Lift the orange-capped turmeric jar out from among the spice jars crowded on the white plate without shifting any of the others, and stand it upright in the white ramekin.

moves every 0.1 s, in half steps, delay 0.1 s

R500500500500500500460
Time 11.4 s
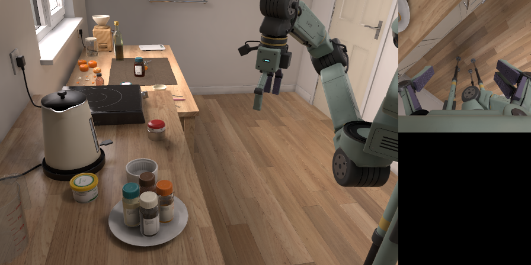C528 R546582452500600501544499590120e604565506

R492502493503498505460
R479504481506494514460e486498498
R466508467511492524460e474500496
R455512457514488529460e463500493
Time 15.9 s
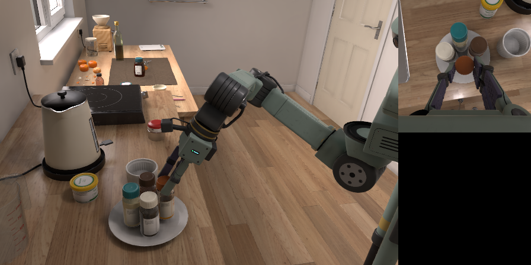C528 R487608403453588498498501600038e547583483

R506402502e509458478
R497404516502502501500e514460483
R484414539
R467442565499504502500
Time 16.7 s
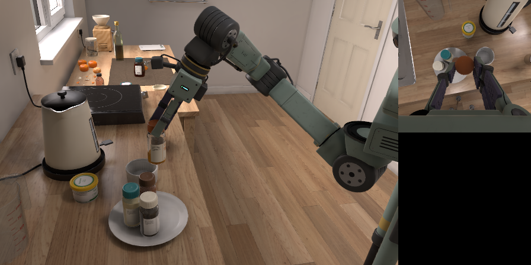C528 R476585426453588500501501600038e553577486

R452526588502504501500e505532531
R461546574501504503500
R473560548499504502500
R486562525
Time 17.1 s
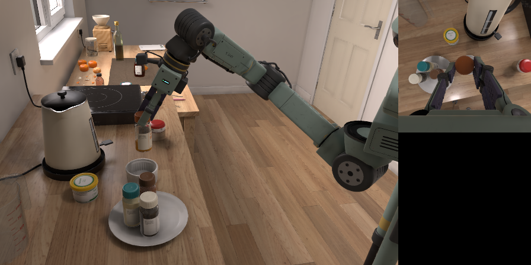C528 R467593441452588501504501600038e554584493

R494556513500502500500
R499536502
R500514500
hold
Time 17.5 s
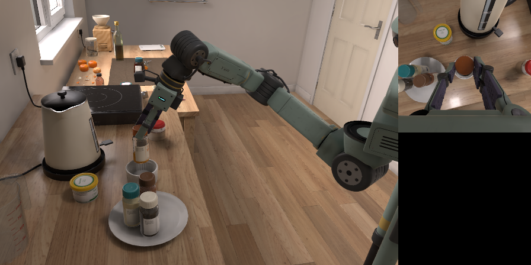C528 R466602442452588502505501600038e555588496

hold
R500516500
R500534500
R500544500
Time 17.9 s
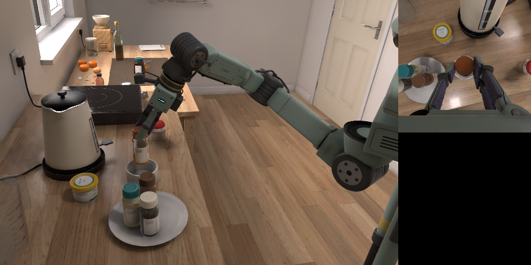C528 R466606442452588502505501600038e555590497

R500544500
R502540501
R502532501
R500522500
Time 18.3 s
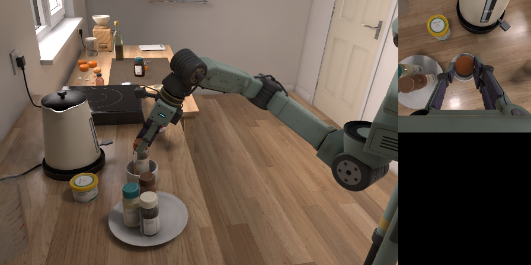C528 R466614443452588502505501600038e556595500

R500514500
hold
hold
hold
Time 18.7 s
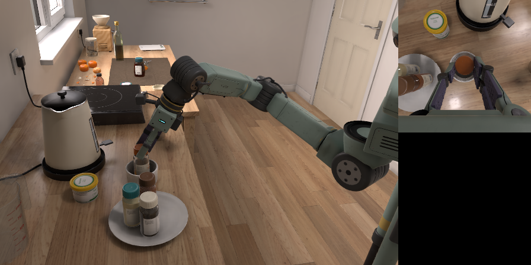C528 R466616442452588502505501600038e556595500

R500502500500502500532
hold
hold
hold
hold
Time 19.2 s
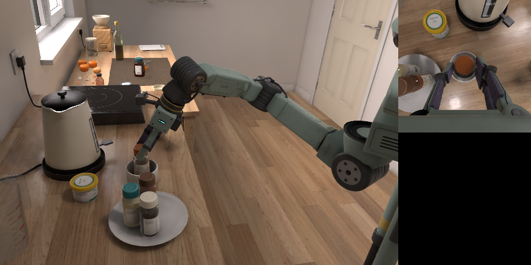C528 R466616442452588502506501600059e556595500

hold
hold
hold
R506488500
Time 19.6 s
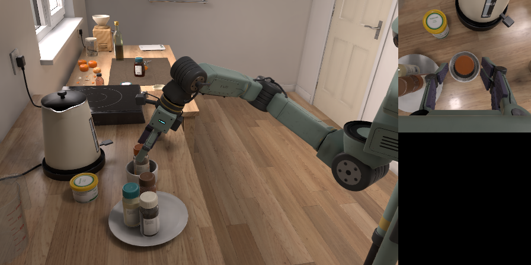C528 R466616442452588502506501600070e556595500

R519466500
R532438497e509474497
R539416495
R539410497
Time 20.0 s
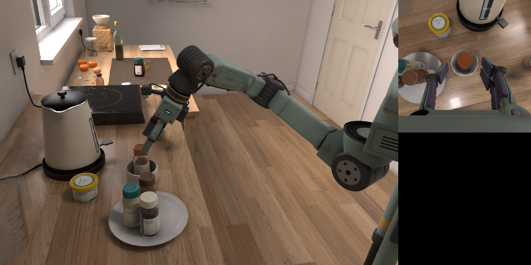C528 R472605442452588502506501600070e558590500

R534420500
R521446500
R508476500
hold
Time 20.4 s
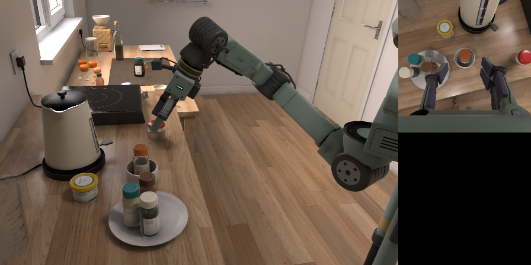C528 R477592442452588502506501600070e560583498

hold
hold
hold
hold
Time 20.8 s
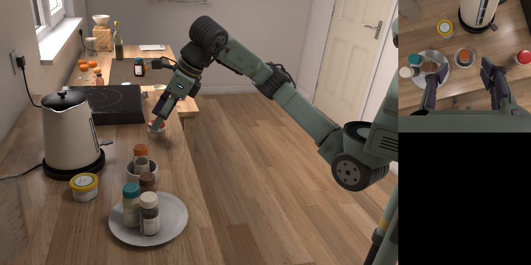C528 R477592442452588502506501600070e560584498

hold
hold
hold
hold
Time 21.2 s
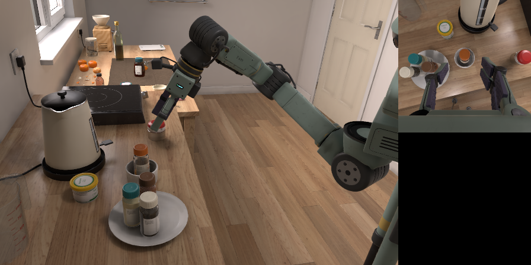C528 R477593442452588502506501600070e560584498

done
